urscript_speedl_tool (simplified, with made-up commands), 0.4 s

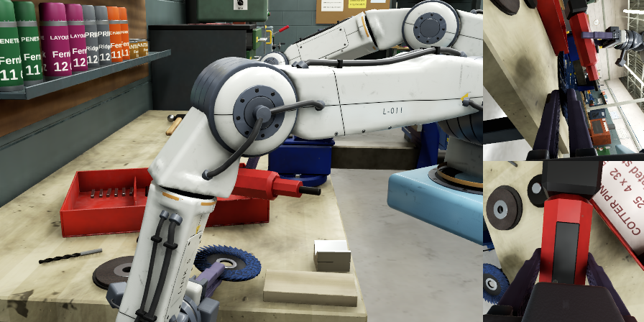R -14 325 989, -36 91 -20, 50 37 79, 55. L -39 376 706, 30 10 95, 19 -98 4, 9. Camera 444, 0 27 96, 100 0 0

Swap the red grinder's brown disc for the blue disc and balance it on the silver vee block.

right: speedl(in_tool([0.000, 0.000, 0.000, 0.00, 0.00, 0.00]), a=5)
right: rq_move(111)
left: speedl(in_tool([-0.052, 0.075, 0.059, 0.08, -0.26, 0.64]), a=5)
left: rq_move(255)
